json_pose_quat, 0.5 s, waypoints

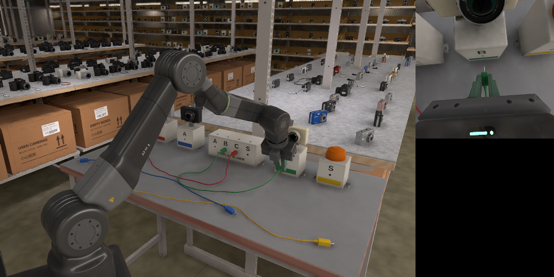R 767 127 58, 37 21 -91, 48 -88 -1, 13. Base. Camera 42 -687 570, 43 83 -35, 89 -46 0
{"arm": {"position": [0.767, 0.127, 0.058], "rotation": [0.058, -0.946, -0.242, -0.210], "gripper": 0.013}, "base": [0.000, 0.000, 0.000]}

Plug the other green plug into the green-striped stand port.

{"arm": {"position": [0.777, 0.133, 0.055], "rotation": [0.057, -0.946, -0.242, -0.210], "gripper": 0.000}}
